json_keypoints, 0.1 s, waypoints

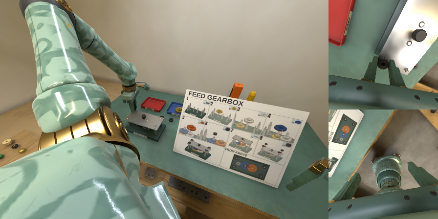R 411 -26 249, 0 0 -100, 0 -100 0, 110. L 229 626 104, 0 1 -100, -60 -80 0, 25. Base. Head 62 39. Camera 132 76 523, 37 69 -63, 88 -47 0
{"right": {"points": [410.6, -26.4, 369.2, 410.6, 38.5, 249.2, 410.6, -91.5, 249.3]}, "left": {"points": [229.7, 625.4, 224.0, 215.6, 608.2, 103.9, 242.8, 644.5, 104.1]}, "base": [0.0, 0.0, 0.000], "head": [1.082, 0.677]}

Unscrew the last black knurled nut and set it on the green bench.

{"right": {"points": [411.0, -26.5, 369.1, 410.9, 38.5, 249.1, 410.9, -91.5, 249.1]}, "left": {"points": [229.8, 624.8, 224.2, 227.8, 616.1, 104.1, 230.9, 635.9, 104.3]}, "base": [0.5, -0.1, 0.000], "head": [1.076, 0.678]}
